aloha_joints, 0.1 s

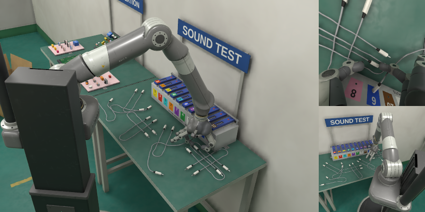R joints 67 61 -1 91 -6 33 -145, 279 -530 823, 1 1 -100, 39 92 1, 37, tips 0 -32 158, 30 122 159, 0 29 160, -30 123 159. Torso joints 888. Base. Camera -973 -443 1912, 82 7 -57, 9 -100 1
[1.172, 1.060, -0.014, 1.594, -0.100, 0.578, -2.538, 0.24, 0.000, -0.032, 0.158, 0.030, 0.122, 0.159, 0.000, 0.029, 0.160, -0.030, 0.123, 0.159, 0.888, 0.000, 0.000, 0.000]

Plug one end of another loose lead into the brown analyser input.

[1.163, 1.097, -0.032, 1.572, -0.059, 0.558, -2.564, 0.24, 0.000, -0.032, 0.159, 0.030, 0.125, 0.156, 0.000, 0.029, 0.160, -0.030, 0.125, 0.156, 0.889, 0.000, 0.000, 0.000]
